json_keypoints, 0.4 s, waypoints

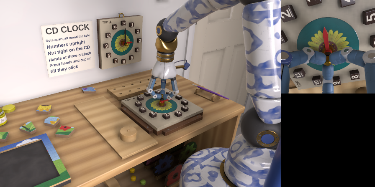R 428 21 61, 0 0 -100, -73 68 0, 7, tips 0 -12 132, 10 5 131, -10 5 131. Base. Camera -166 559 489, 71 -53 -46, -58 -81 3
{"arm": {"points": [427.6, 20.8, 180.5, 437.7, 11.6, 60.5, 417.6, 30.3, 60.5], "thumb": [0.0, -12.4, 131.5], "index": [10.3, 4.8, 131.4], "middle": [-10.0, 5.5, 131.5]}, "base": [0.0, 0.0, 0.000]}

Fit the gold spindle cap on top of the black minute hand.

{"arm": {"points": [427.5, 20.0, 180.6, 438.6, 10.9, 60.6, 417.2, 30.9, 60.7], "thumb": [0.0, -14.0, 131.5], "index": [11.5, 5.5, 131.5], "middle": [-11.1, 6.0, 131.6]}, "base": [0.0, 0.1, 0.000]}
